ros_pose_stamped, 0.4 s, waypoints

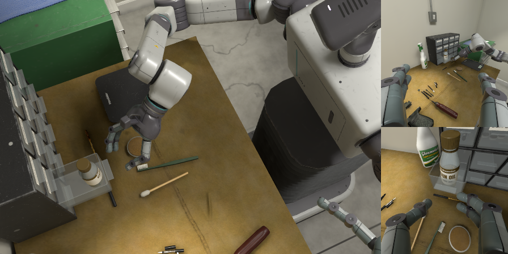R 688 -43 136, 71 26 -65, 34 -94 -1, 47, tips 0 -33 145, 12 31 146, -12 31 146. L 425 326 345, 69 -68 -25, -71 -70 -6, 126, tips 0 75 145, 12 -74 147, -12 -74 147. Camera 657 309 1013, -16 -37 -91, -92 40 0
right_pose: {position: {x: 0.6883, y: -0.0434, z: 0.1364}, orientation: {x: -0.896, y: -0.154, z: -0.410, w: 0.075}}
right_gripper: {position: 0.0471}
right_thumb: {thumb_x: 0.0000, thumb_y: -0.0328, thumb_z: 0.1453}
right_index: {index_x: 0.0115, index_y: 0.0314, index_z: 0.1464}
right_middle: {middle_x: -0.0115, middle_y: 0.0314, middle_z: 0.1464}
left_pose: {position: {x: 0.4250, y: 0.3258, z: 0.3450}, orientation: {x: 0.723, y: -0.321, z: 0.574, w: 0.213}}
left_gripper: {position: 0.1261}
left_thumb: {thumb_x: 0.0000, thumb_y: 0.0752, thumb_z: 0.1454}
left_index: {index_x: 0.0115, index_y: -0.0741, index_z: 0.1465}
left_middle: {middle_x: -0.0115, middle_y: -0.0741, middle_z: 0.1465}

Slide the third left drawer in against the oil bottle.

right_pose: {position: {x: 0.7003, y: -0.0353, z: 0.1313}, orientation: {x: -0.897, y: -0.156, z: -0.407, w: 0.070}}
right_gripper: {position: 0.0474}
right_thumb: {thumb_x: 0.0000, thumb_y: -0.0322, thumb_z: 0.1447}
right_index: {index_x: 0.0115, index_y: 0.0318, index_z: 0.1465}
right_middle: {middle_x: -0.0115, middle_y: 0.0318, middle_z: 0.1465}
left_pose: {position: {x: 0.4246, y: 0.3254, z: 0.3452}, orientation: {x: 0.722, y: -0.321, z: 0.574, w: 0.213}}
